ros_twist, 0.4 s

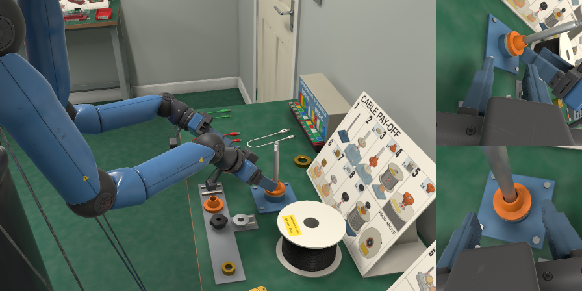R 557 83 890, 66 26 -70, 36 -93 0, 72. L 479 219 924, 75 -51 -42, -9 -71 69, 35. Base. Camera 325 -858 1630, 10 83 -54, 99 -14 -4

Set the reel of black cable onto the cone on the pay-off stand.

right_twist: {linear: {x: -0.033, y: -0.061, z: 0.052}, angular: {x: 0.14, y: 0.00, z: -0.04}}
right_gripper: {position: 0.072}
left_twist: {linear: {x: 0.000, y: -0.005, z: 0.003}, angular: {x: -0.02, y: 0.01, z: 0.01}}
left_gripper: {position: 0.035}
cmd_vel: {linear: {x: 0.000, y: 0.000}, angular: {z: 0.000}}
